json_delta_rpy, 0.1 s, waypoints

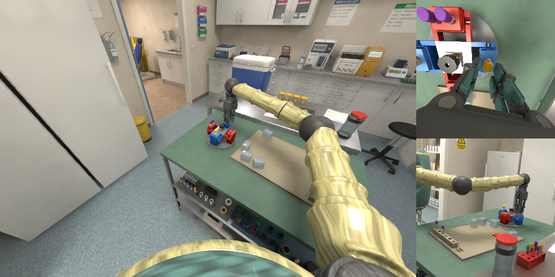R 914 -324 129, -3 -1 -100, 48 -88 0, 28. Base. Head -12 40. Camera 134 -18 645, 75 -15 -64, -20 -98 0

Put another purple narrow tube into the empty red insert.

{"arm": {"position": {"x": -1.3, "y": -0.5, "z": 26.1}, "rotation": {"roll": 0.0, "pitch": 0.1, "yaw": 0.0}}, "base": {"forward": -0.1, "left": 0.0, "turn_left": 0.0}, "head": {"pan": 1.0, "tilt": -0.1}}
